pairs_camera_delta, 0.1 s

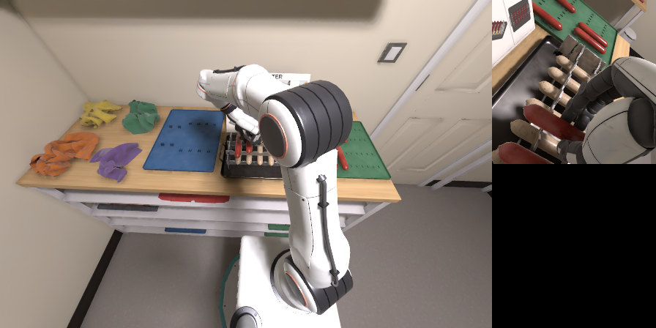R 15 -107 772, -3 59 80, 100 6 0, 21, tips 21 46 176, 34 88 178, 9 89 177, -14 60 79, -31 60 72. Base. Head 3 53. Camera 1535, 0 -60 -80

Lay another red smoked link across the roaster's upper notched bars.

position x=+0 y=+3 z=+4 rotation rx=-0.1 ry=-0.3 rz=+0.2 grip=-15 thumb thumb_x=+1 thumb_y=+12 thumb_z=-3 index index_x=-1 index_y=-6 index_z=-2 middle middle_x=+0 middle_y=-5 middle_z=-2 ring ring_x=+0 ring_y=+0 ring_z=+0 little little_x=+1 little_y=+0 little_z=+0 | base forward=+0 left=+0 turn_left=+0.0
